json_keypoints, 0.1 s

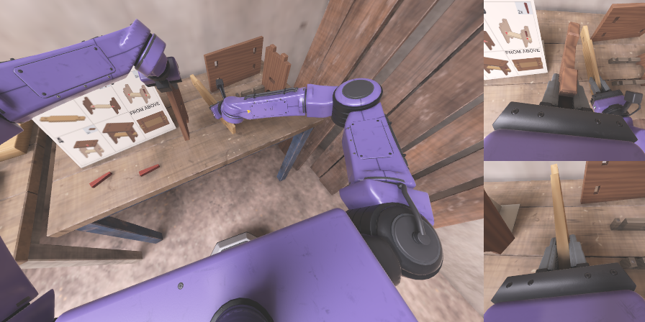R 702 -102 114, 82 17 -54, 27 -96 11, 22. L 650 43 284, 64 -4 -77, -6 -100 0, 22. Base. Head -19 59. Camera 115 -22 603, 49 -17 -86, -32 -95 0
{"right": {"points": [602.8, -121.8, 179.2, 696.0, -81.3, 111.9, 707.4, -121.7, 116.7]}, "left": {"points": [573.1, 47.3, 375.7, 648.7, 21.6, 283.6, 651.4, 64.0, 283.8]}, "base": [0.0, 0.0, 0.000], "head": [-0.329, 1.026]}

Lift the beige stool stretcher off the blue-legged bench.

{"right": {"points": [610.0, -135.7, 183.8, 713.1, -102.6, 131.0, 719.5, -120.9, 136.0]}, "left": {"points": [572.3, 47.1, 376.6, 648.9, 32.6, 284.8, 650.2, 52.6, 284.9]}}
